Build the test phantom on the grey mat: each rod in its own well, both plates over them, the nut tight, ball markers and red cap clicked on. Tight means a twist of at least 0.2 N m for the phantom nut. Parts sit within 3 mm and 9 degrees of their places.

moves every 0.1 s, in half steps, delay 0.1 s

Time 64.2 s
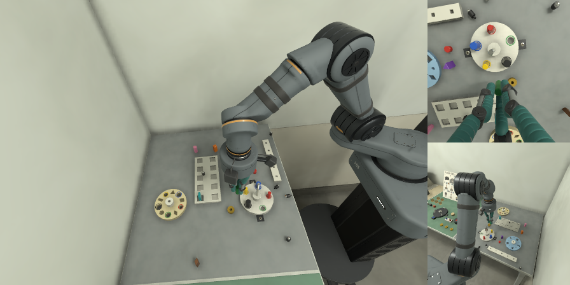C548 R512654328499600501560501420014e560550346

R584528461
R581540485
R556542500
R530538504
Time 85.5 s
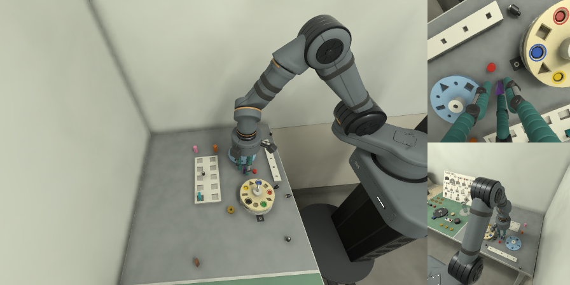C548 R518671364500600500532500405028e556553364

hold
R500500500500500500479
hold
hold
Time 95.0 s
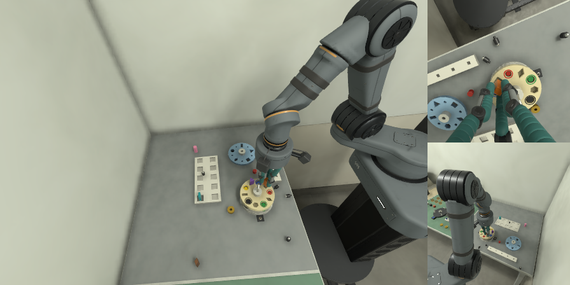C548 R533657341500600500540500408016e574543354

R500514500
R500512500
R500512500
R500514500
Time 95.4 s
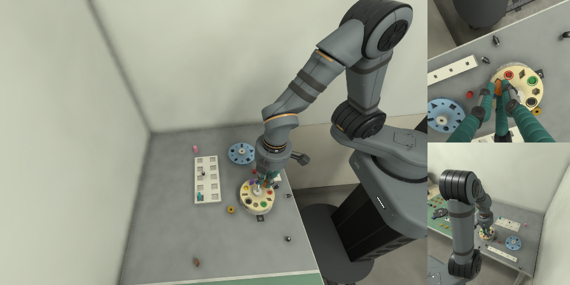C548 R534660341500600500540500408016e572544353

R500510500
hold
hold
R500498500500500500510
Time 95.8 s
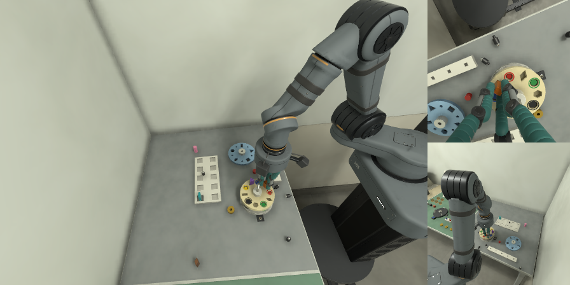C548 R534662341500600500540500408016e571544353

R500500500500500500509
hold
hold
R500496500
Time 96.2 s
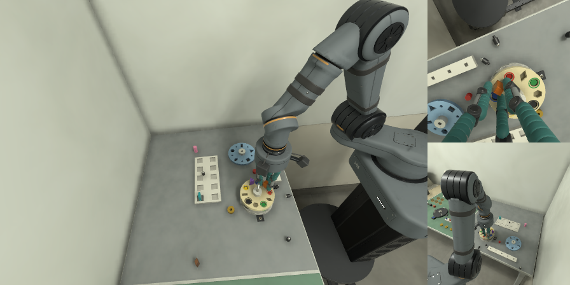C548 R534662341500600500540500408025e571544353

R500482500
R497470503500500500508
R487472518500498500500
R471482536500494500500
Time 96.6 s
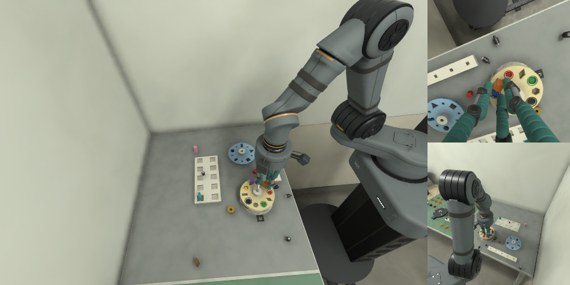C548 R533657341500600500540500408027e574543355

R448490557501492502500
R431496570503490503500
R423500572503488503500
R420502569503488503500
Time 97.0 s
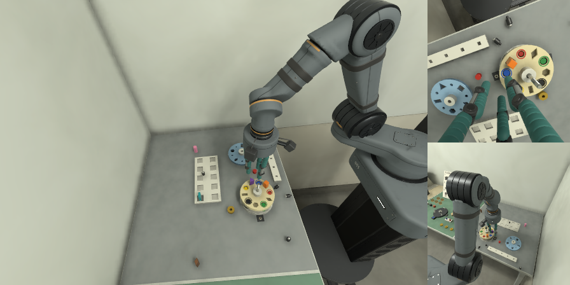C548 R521655354499600500546501411033e567546360

R418502568501488504500
R418504568502488506500
R417504566504488505500
R415506564504488505500
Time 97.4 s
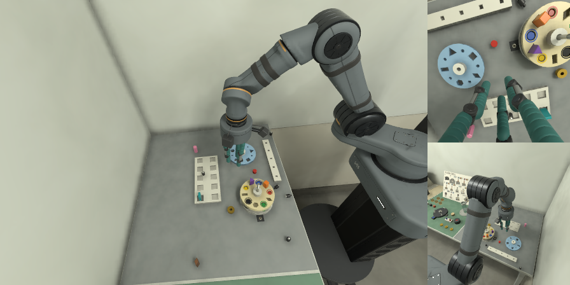C548 R504656368497600501554502416033e555554366

R414508561504488505500
R414510563504488505500
R412512563504488505500
R414514561504488505500
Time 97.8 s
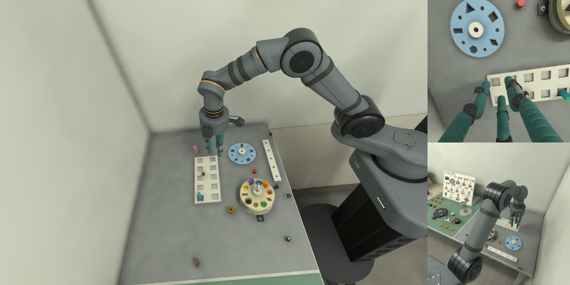C548 R485658381495600502561505421033e542566372

R417520558504490505500
R423524552504490505500
R446528537504492505500
R467528522503494503500
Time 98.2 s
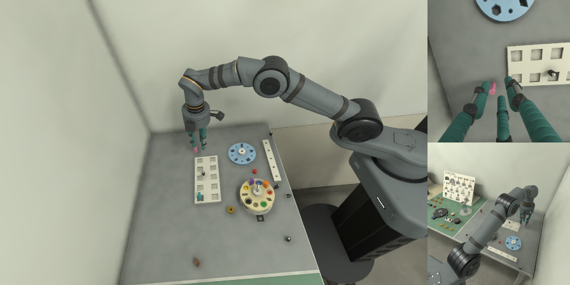C548 R469662393492600502567507426033e531585376

R484516509
hold
hold
hold
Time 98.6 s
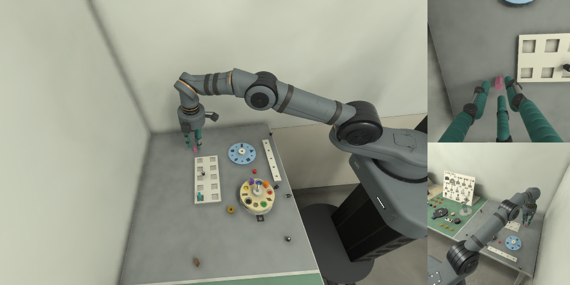C548 R466665395491600503568508428033e529590376

hold
hold
R498516501500498500500
R496530501500496500500
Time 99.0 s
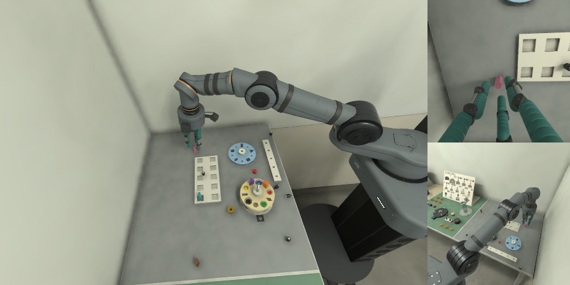C548 R466666395491600503569509428033e529590376

R496534501
R496524501
R498512501
hold
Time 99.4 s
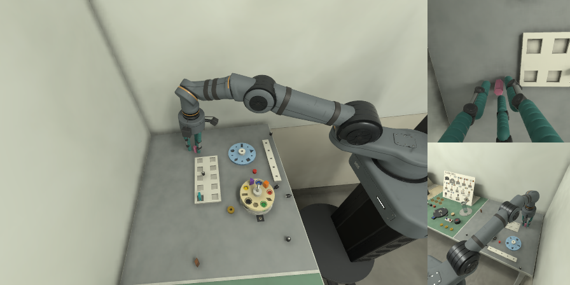C548 R465671395491600503570509429033e528593376

hold
R500500500500500500476
hold
hold
hold
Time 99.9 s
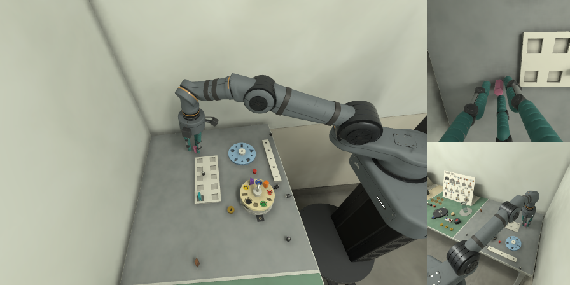C548 R465671395491600503570509429025e528593376

hold
hold
hold
hold
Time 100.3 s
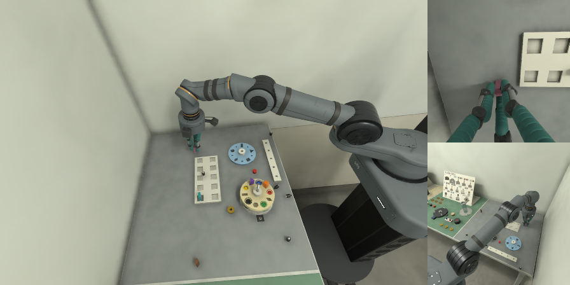C548 R465671395491600503570509429014e528593376

R502498499
R505484494
R512466484
R528458459
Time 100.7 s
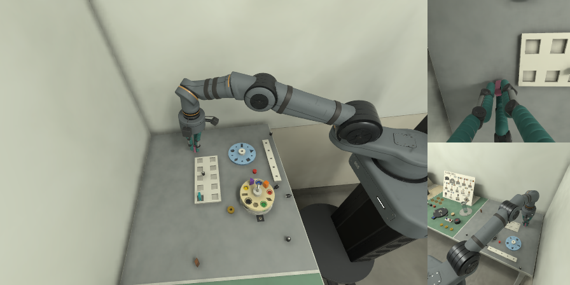C548 R466668393491600503570509429014e530588376

R544460435499500498500
R551468418499500496500
R554476413
R555482411496500495500
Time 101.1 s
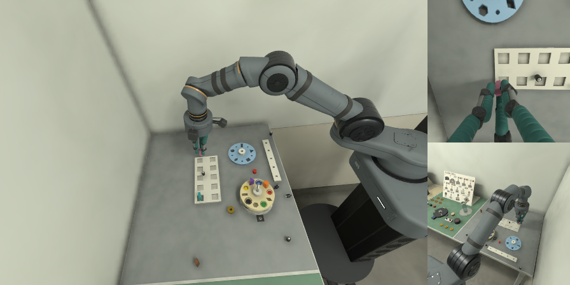C548 R476661378491600503570509429014e538569368

R555484411
R555486411498500494500
R558490412498500494500
R558492412
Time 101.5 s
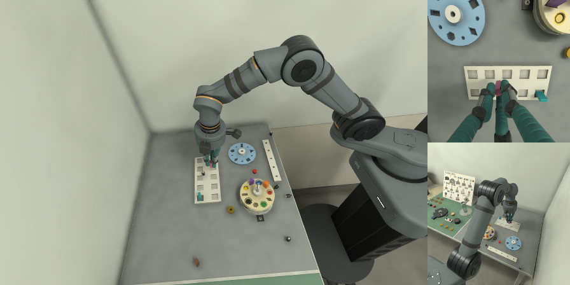C548 R488658359493600502570506429014e546559359

R560492414
R563492415498500494500
R566494418
R568496420
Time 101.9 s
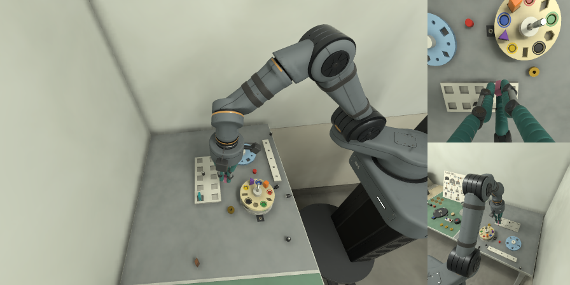C548 R502656341495600502570505428014e555552350

R569496424497500497500
R572498431
R571504442498500494500
R557508458
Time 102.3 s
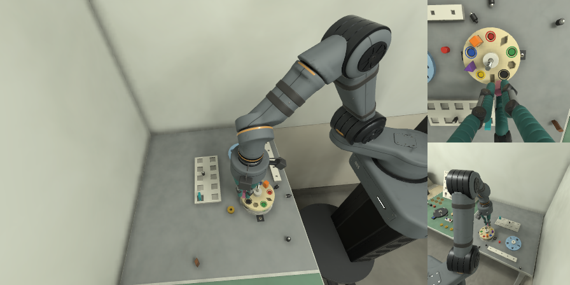C548 R517656327497600501570503428014e563547344

R537510477
R518508491
hold
hold
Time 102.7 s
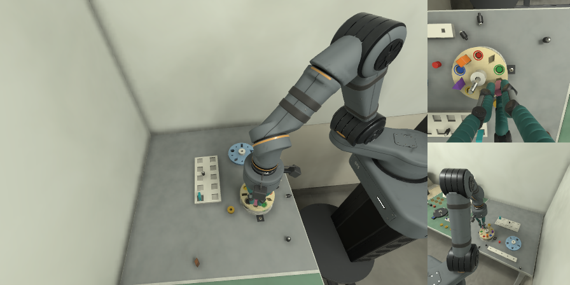C548 R522658324498600501570502428014e565546342

hold
R500506500499500498500
R501510498
R499512498498498499500
